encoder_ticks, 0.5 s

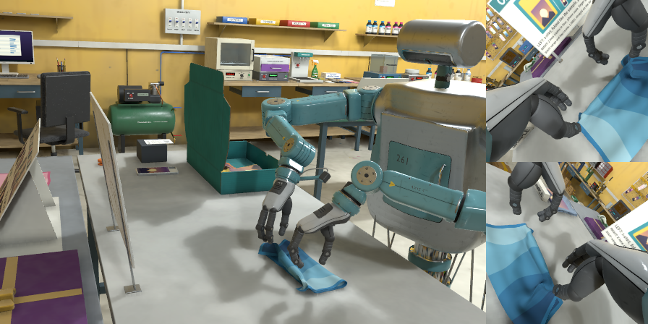R joints 89 33 -95 102 48 -62 65, 554 -92 69, -2 0 -100, 96 26 -2, 39, tips 15 20 124, 21 74 125, 4 74 125. L joints 72 26 -69 94 43 -70 40, 579 65 76, 1 0 -100, -92 39 -1, 39, tips 15 -20 124, 21 -74 126, 4 -74 125. Torso joints 278. Base. Camera 1287 769 568, -56 -78 -27, -82 57 5
3066,2426,965,3204,2596,1338,2783,39,15,20,124,21,74,125,4,74,125,2865,2347,1263,3113,2535,1255,2508,39,15,-20,124,21,-74,126,4,-74,125,278,0,0,2048

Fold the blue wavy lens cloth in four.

3036,2394,945,3144,2568,1329,2845,39,15,20,124,21,74,125,4,74,125,2848,2283,1245,2996,2533,1294,2475,39,15,-20,124,21,-74,126,4,-74,125,278,0,0,2048
